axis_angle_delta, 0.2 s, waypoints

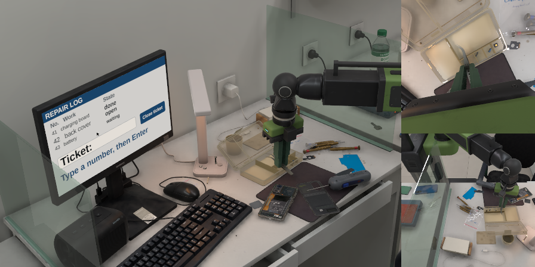R 448 -514 44, -2 -8 -100, -98 21 1, 11. Camera 1571 524 1010, -54 -68 -49, -76 65 -5

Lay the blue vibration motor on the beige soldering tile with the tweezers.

position: 0.2 -0.9 -0.1; rotation: 0.28 0.12 0.95 11.5; gripper: 0.9
